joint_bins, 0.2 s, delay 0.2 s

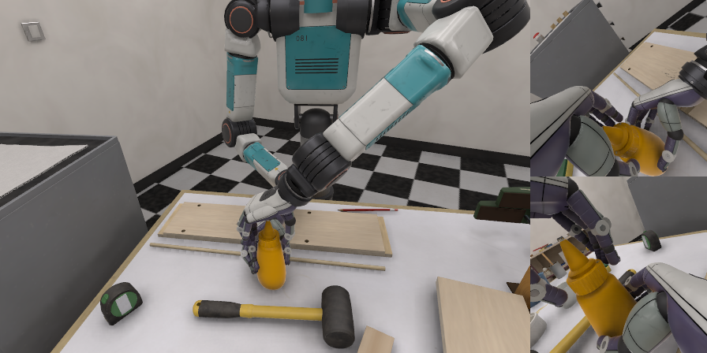R joints -3 13 -41 98 -63 -57 156, 471 -66 60, 82 38 -42, 42 -91 0, 53, tips 15 13 123, 22 80 123, 4 82 123, -12 84 120, -28 78 107. L joints 97 13 -131 85 -34 26 111, 471 -65 136, -1 1 -100, 13 99 1, 55, tips 15 -13 122, 21 -83 123, 4 -82 122, -13 -83 120, -27 -84 106. Torso joints 434. Camera 932 46 555, -84 -20 -50, -20 98 -5

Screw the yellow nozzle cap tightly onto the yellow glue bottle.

128 128 128 128 128 128 128 105 128 128 128 128 128 128 128 128 128 128 128 128 128 128 128 134 121 119 134 139 112 140 151 128 128 128 128 128 128 128 128 128 128 128 128 128 128 128 128
